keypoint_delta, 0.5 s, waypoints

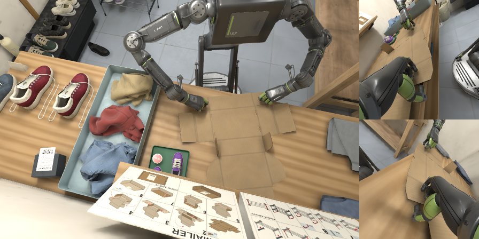R 88 1071 473, 11 99 -2, 99 -11 -8, 27, tips 16 18 107, 16 76 107, 6 44 74, -10 41 66, -21 39 60. L 483 1066 513, -9 100 -2, 96 10 27, 27, tips 16 -18 106, 16 -77 107, 6 -43 75, -10 -40 66, -22 -39 60. Base. Camera 1078, -1 94 34, 100 1 0

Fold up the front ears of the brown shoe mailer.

R511499501505499499496500500t500500500i500500500m500500500r500500500l500500500 L489498497496499499505500502t500500500i500500500m500500500r500500500l500501500 B500500500
